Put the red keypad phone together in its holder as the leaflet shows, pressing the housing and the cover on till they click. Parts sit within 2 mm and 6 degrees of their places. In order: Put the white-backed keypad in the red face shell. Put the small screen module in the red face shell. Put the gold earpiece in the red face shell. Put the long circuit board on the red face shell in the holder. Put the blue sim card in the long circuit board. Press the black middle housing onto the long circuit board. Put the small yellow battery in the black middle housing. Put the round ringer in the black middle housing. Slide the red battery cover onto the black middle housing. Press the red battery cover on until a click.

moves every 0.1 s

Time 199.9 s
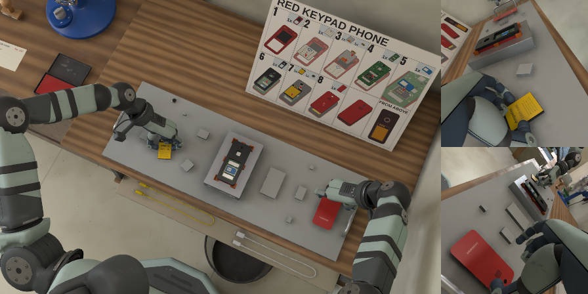C572 R564829324500600500409500541039t513504596i513574597m505537562r492534556e557750258 L460842363498593463400500505019t513483591i514440592m506463562r492466555e388758350

Lt500498500i500505500
Lt500500499i500502499
Lt500497499i501504498m500500499r500500499
Lt500494498i501506497m500500497r500500497
Li501507497
Lm500500497
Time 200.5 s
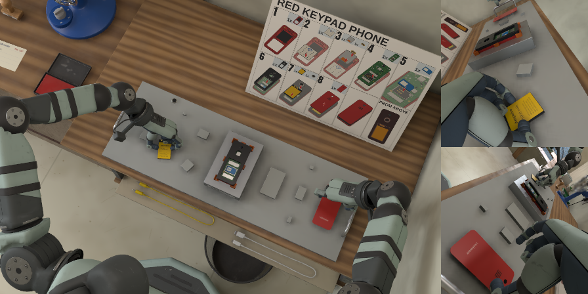C572 R564829324500600500409500541039t513504596i513574597m505537562r492534556e557750258 L460842363498593463400500505018t514483591i514441592m506463559r492466552e388758350

Lm500500497r500500498
Lr500500498
hold
L500497499m500500497r500500498
L503485498500501500500
L510473496500503500500
L524475490500506500500m500499498r500499498e515493499
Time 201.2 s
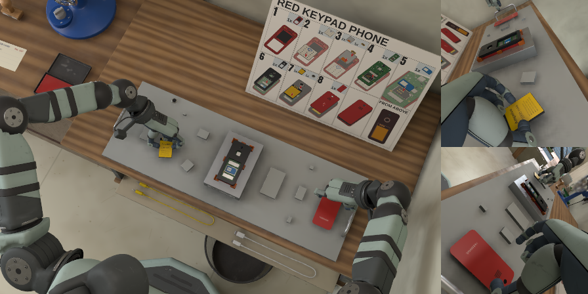C572 R564829324500600500409500541039t513504596i513574597m505537562r492534556e557750258 L462837362497593463400500507018t514483591i514441592m506463554r492466549e389755349

Re502504500 L538483485500510500500
L546489483500512500500
L548491482500512499500
L547492481500512499500r499499499
L545493482500512500500
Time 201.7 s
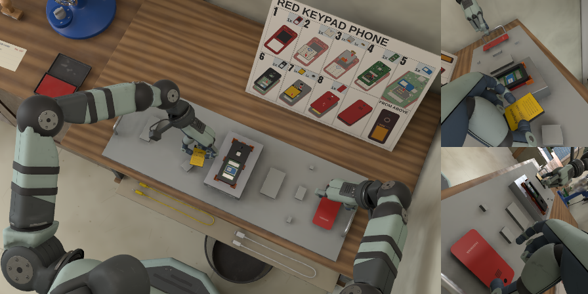C572 R565829324500600500409500541039t513504596i513574597m505537562r492534556e558751257 L486830353490593464404500527019t514483591i514441592m506462553r492465547e408755350

L544493483500512500500
L539495485500510499500
L526503489500506499500
L513510494500503499500
L503508498
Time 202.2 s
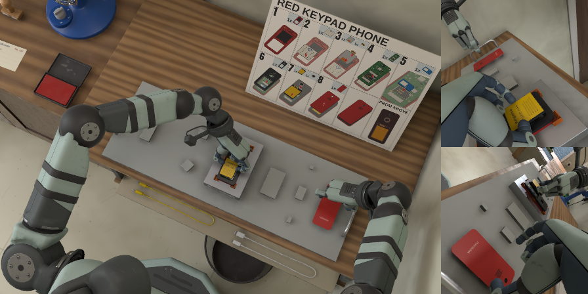C572 R565829324500600500409500541039t513504596i513574597m505537562r492534556e558751257 L503831347484593466409500542019t514483591i514441592m506462553r491464547e426761347

L500502499
L499499499501500500500
hold
hold
L499500499499501501500
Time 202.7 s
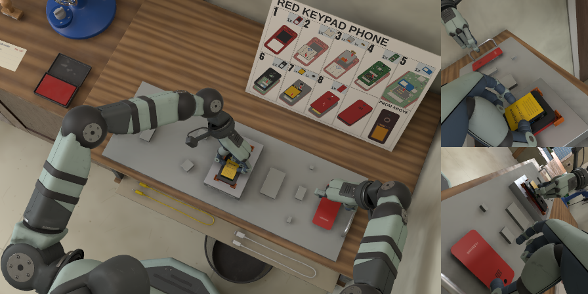C572 R565829324500600500409500541039t513504596i513574597m505537562r492534556e558751257 L504831346484593466409500542019t514483591i514441592m506462553r491464547e427761347

L499501498
L499502498499501501500
L499502499
hold
hold
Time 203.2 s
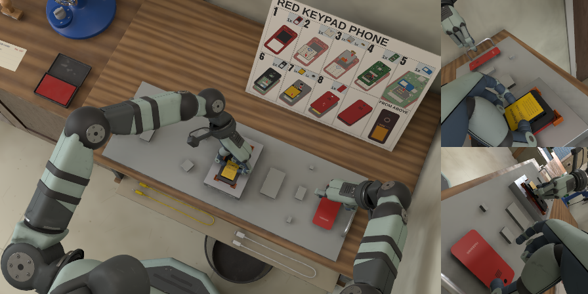C572 R564829324500600500409500541039t513504596i513574597m505537562r492534556e558751257 L504832346482592465410499543019t514483591i514441592m506462553r491464547e428763347

hold
hold
L498499499
L497499499
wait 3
L499501500
L499503500
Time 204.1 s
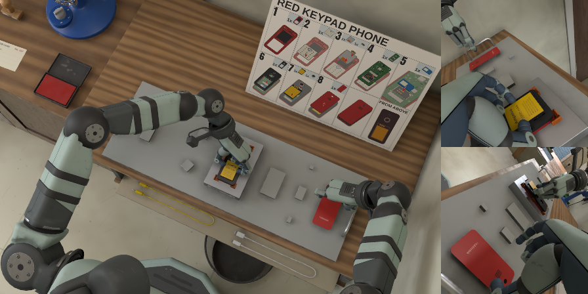C572 R565829324500600500409500541039t513504596i513574597m505537562r492534556e558751257 L503833346482592465410499543019t514483591i514441592m506462553r491464547e428762347

L499503499
L499502499
hold
hold
Lt500496498i501506498r500499500
Lt500499499i500502499r500499500
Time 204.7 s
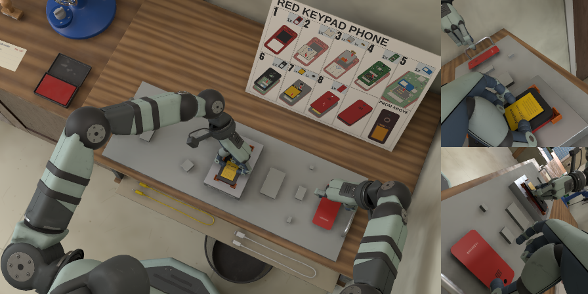C572 R564829324500600500409500541039t513504596i513574597m505537562r492534556e558751257 L503834346482592465410499543019t514483591i514441592m506462553r491464547e428763347

Lt500501500i500499500r500501500
Lr500501500
Lt500502500i500499500
Li500498500
Lt499504500i499496500
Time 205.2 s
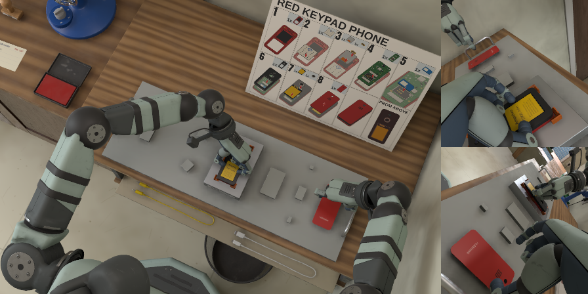C572 R565829324500600500409500541039t513504596i513574597m505537562r492534556e558751257 L503834346482592465410499543021t514484591i514440592m506462553r491465547e428763347

Lt499505500i499495500
Li499495500
hold
L498499500t500502500
L498493500t500499500m500501509r501501508
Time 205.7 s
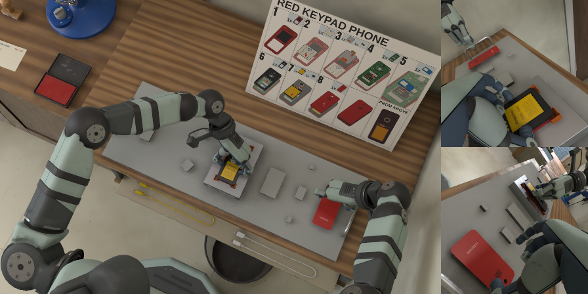C572 R565829324500600500409500541039t513504596i513574597m505537562r492534556e558751257 L503833346482592465410499543028t513489591i513435591m506462553r491465547e428763347

L499486499t500498500i500501500
L499488499t500495499i501505499m500501506r500501506
Lt500499500i500501500m500500503r500500503
Lt500499500i500501500
Li499498500
L497500501500499500500i500502500
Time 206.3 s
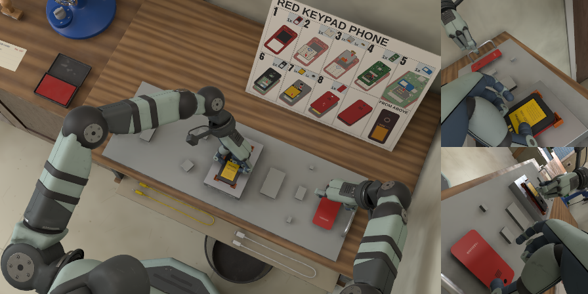C572 R565829324500600500409500541039t513504596i513574597m505537562r492534556e558751257 L503830346482592465410499543023t513486591i513436591m506463562r492466555e428761347

L488500512501496500500t501496500i501505500
L478501525501492500500t501495500
L471502534501489499500i501505500
L467503539501487499500
L465503540502487499500t500498500
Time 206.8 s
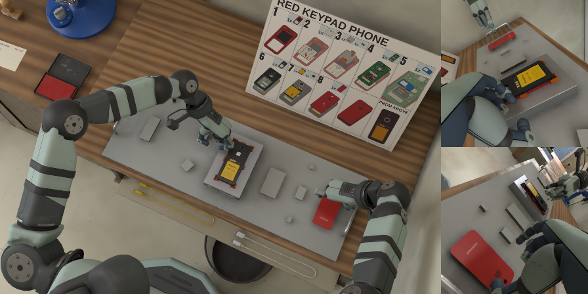C572 R564829324500600500409500541039t513504596i513574597m505537562r492534556e558751257 L491831363490593464403499526015t514481591i515443591m506463562r492466556e417760350

L465503540502486500500t500498500
L466503540502486500500t500497500
L466503541502487500500t500499499i500503499
L466503541502487499500t501495498i501507498m500500498r500500498
L466503540501487499500t501500500i499500500m499500500r500501500
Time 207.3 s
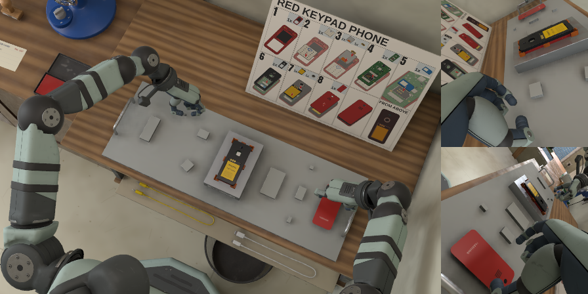C572 R565829324500600500409500541039t513504596i513574597m505537562r492534556e558751257 L473833385500594466400500501009t514477590i515448590m506463562r492466555e404762353

L468504538501487500500i499497501r500500501
L472507533502489501500t500501501m500500501r500500501
L481512522502493500500
L490515509501496500500
L497510502
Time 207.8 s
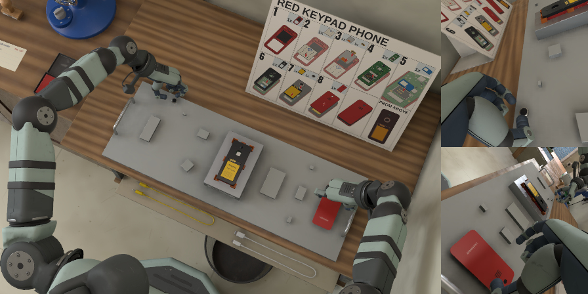C572 R564829324500600500409500541039t513504596i513574597m505537562r492534556e558751257 L463839398504595468401500486011t515477591i514443591m505463562r492466556e399768355

L499503499500500500500
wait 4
L500499499
hold
hold
hold
L503505499
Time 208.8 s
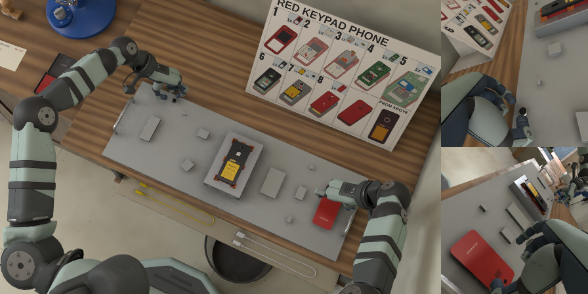C572 R564829324500600500409500541039t513504596i513574597m505537562r492534556e558751257 L464839398504595468401500486011t515477591i514443591m505463562r492466556e399769355

L506510499
L505511498
L502509499
hold
L499501499
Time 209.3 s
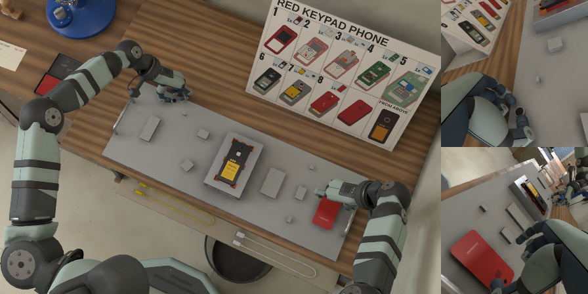C572 R564829324500600500409500541039t513504596i513574597m505537562r492534556e558751257 L466843398504595468401500487011t515477590i514443591m505463562r492466556e401772356

Lt500498500i500501500
Lt500495500i501504500
hold
Li501504500
Li500504500
Li500504500
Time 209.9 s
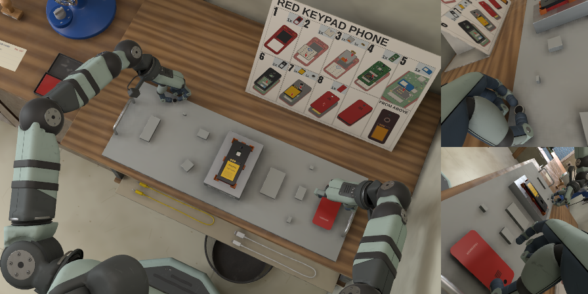C572 R564829324500600500409500541039t513504596i513574597m505537562r492534556e558751257 L466843398504595468401500486005t515474590i515448591m505463562r492466556e401772356

Lt499498500i500504500
Lt499501500i500501500
Lt500499499i501502499m500500499r500500499
Lt500497498i501503498m500500497r500500497
Lt500496499i500504499
Lm500500497
Lm500500497r500500498
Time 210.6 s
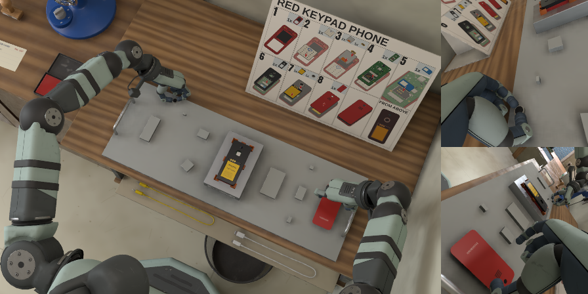C572 R564829324500600500409500541039t513504596i513574597m505537562r492534556e558751257 L466843398504595468401500487004t515474590i515451591m506463559r492466553e401772356

hold
Lr500499498
L499499498
L501486496500501500500
L506472492500503500500
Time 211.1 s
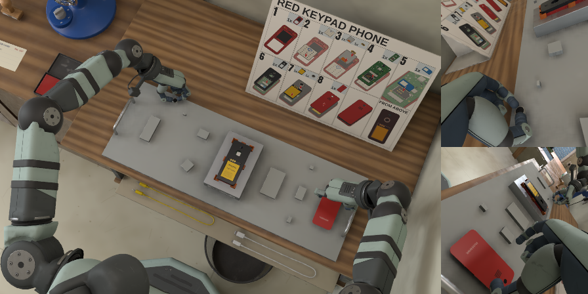C572 R564829324500600500409500541039t513504596i513574597m505537562r492534556e558751257 L467840397504595468401500488004t515473590i515451592m506463557r492465551e401770355

L519471482500507500500t501494498i501505498m500500499r500500499
L531481470500511500500t500496499i500503499
L537489464500514500500
L538493463500515500500i501504498
L538495463500515500500
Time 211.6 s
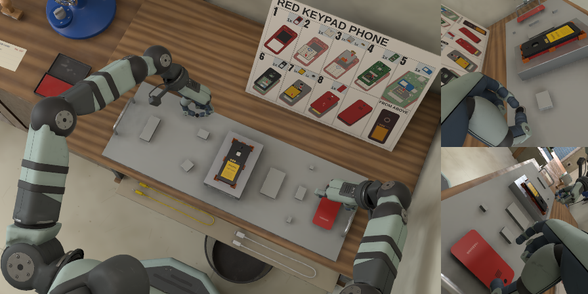C572 R565829324500600500409500541039t513504596i513574597m505537562r492534556e558751257 L484832381496595468401499510003t515473591i515451592m506463556r492465550e410764353

L538495463500514499500
L537494463500514499500
L537495464500514500500
L535495466500514500500
L532497469499513499500
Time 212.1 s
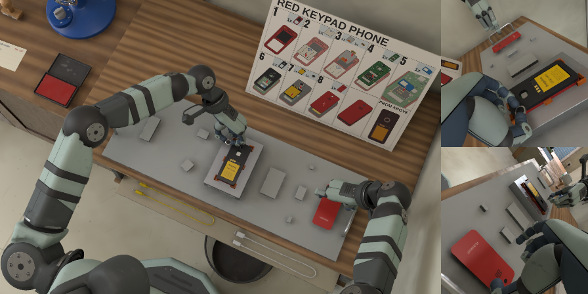C572 R565829324500600500409500541039t513504596i513574597m505537562r492534556e558751257 L504830362488595470407500536004t515473591i515451592m506463556r492465550e427764348

L522504477499509499500
L510511487500504500500
L502508495
hold
L499499500500500499500
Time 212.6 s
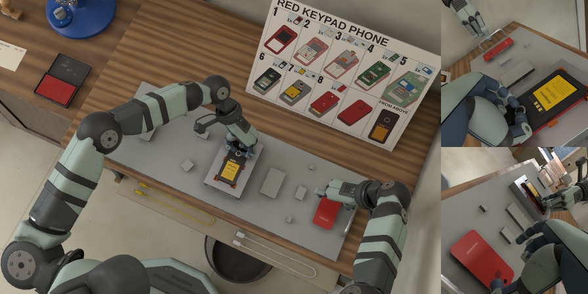C572 R564829324500600500409500541039t513504596i513574597m505537562r492534556e558751257 L509833357486595470409500542004t515473591i515451592m506463556r492465550e434768346

hold
hold
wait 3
L497499499
hold
hold
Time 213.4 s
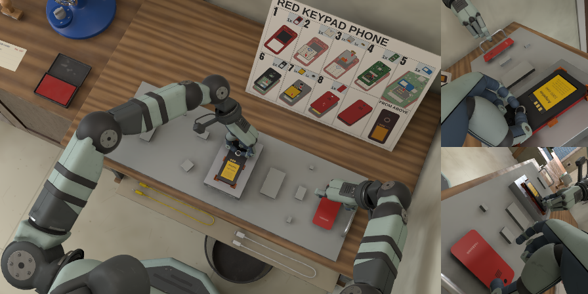C572 R565829324500600500409500541039t513504596i513574597m505537562r492534556e558751257 L508833357487595470409500542004t515473591i515451592m506463556r492465550e433768346

hold
L499500500
L500501500
L499502499
hold
hold
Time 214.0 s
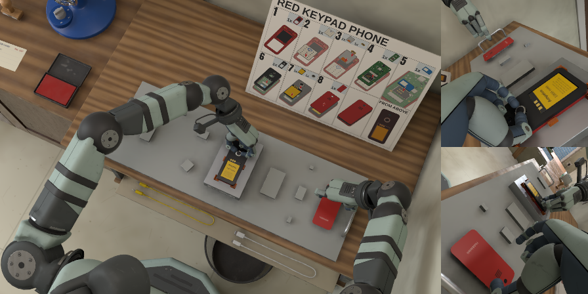C572 R565829324500600500409500541039t513504596i513574597m505537562r492534556e558751257 L509834357487595470409500542004t515473591i515451592m506463556r492465550e433768346

hold
L499500500
hold
L499501499
Lt501498499i500503498
Lt500499500i500501500
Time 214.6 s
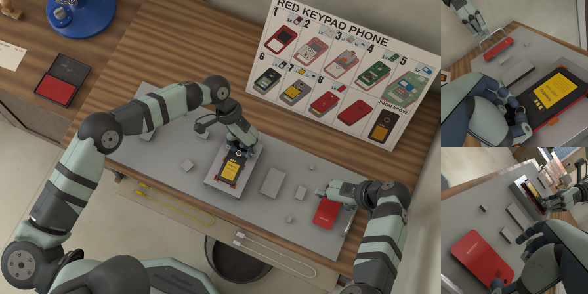C572 R564829324500600500409500541039t513504596i513574597m505537562r492534556e558751257 L509834357487595470409500542004t515473591i515451592m506463556r492465550e434769346

Lt500501500i500499500
hold
Lt500502500i500498500
L498500499i500498500
Lt500505500i500496500
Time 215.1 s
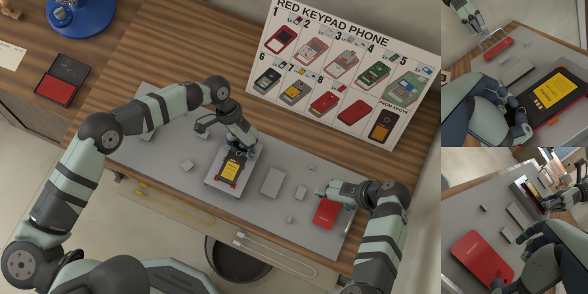C572 R565829324500600500409500541039t513504596i513574597m505537562r492534556e558751257 L509834357487595470409500542005t515474590i515450592m506463556r492465550e434769346

Lt499506501i499494500
Lt499506501i499494501
Lt499505501i499495501
L498499500
L497492501t499501500i499499500m500500506r500501506
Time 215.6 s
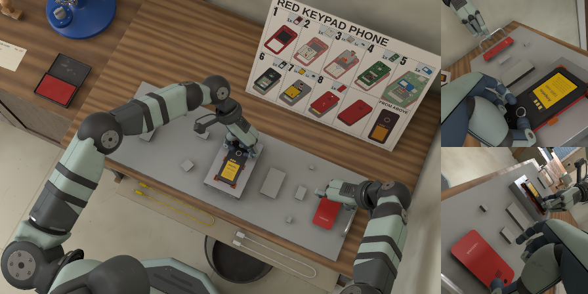C572 R564829324500600500409500541039t513504596i513574597m505537562r492534556e558751257 L509834357487595470409500542014t514480591i515443592m506463556r492465550e434769346

L495486502t500499499i500501499
L496488501t500496499i501505498m500500504r500500503
Lt500494498i501507497m500500498r500500498
Lt500498500i500500501m500500501r500500501
Li500499501r500500501
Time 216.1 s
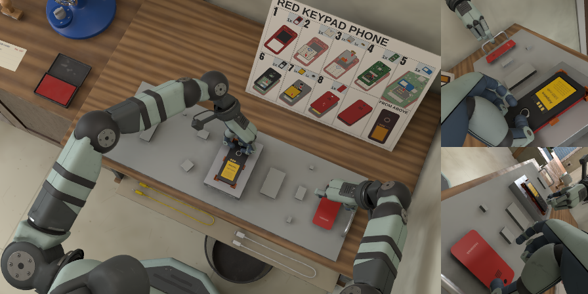C572 R564829324500600500409500541039t513504596i513574597m505537562r492534556e558751257 L508830358487595470409500542008t514476589i515448590m506464560r492466553e432767346

Lt500501501i499496501r500500502
Rt500499502i500502503
Rt500495506i499507506 Li500499500
Rt501490507i500509507
Rt502488505i501509504
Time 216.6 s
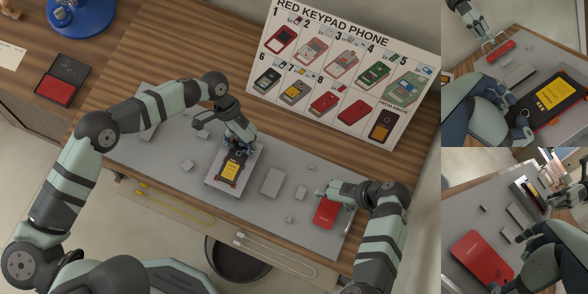C572 R564829324500600500409500541049t513498602i512582603m505537562r492534556e558751257 L508830358487595470409500542010t514477590i515445591m506464562r492466555e433767346

Rt501492502i501507501
Rt499496500
Rt498498500
hold
Rt500502501i500498501 L497498500
